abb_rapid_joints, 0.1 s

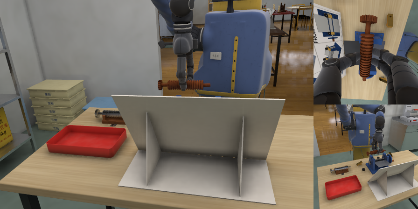R joints 141 13 -129 98 -58 44 -21, 752 -11 205, 1 1 -100, -98 -21 -1, 27, tips 0 -25 175, 15 25 177, -15 25 177. Torso joints 448. Camera 1589 312 492, -82 -43 -38, -44 89 -7
MoveAbsJ [140.7,13.1,-128.8,98.2,-57.7,44.3,-20.8], vmax, fine, tool0;
g_MoveTo 27.2;
Set_thumb [0.0,-24.8,175.1];
Set_index [15.2,25.0,177.3];
Set_middle [-15.2,24.9,177.3];
Set_torso [448.3];

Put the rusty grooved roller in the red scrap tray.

MoveAbsJ [137.8,16.4,-127.7,94.3,-64.7,43.0,-29.5], vmax, fine, tool0;
g_MoveTo 12.3;
Set_thumb [0.0,-1.9,165.1];
Set_index [15.2,5.6,170.3];
Set_middle [-15.2,5.5,170.3];
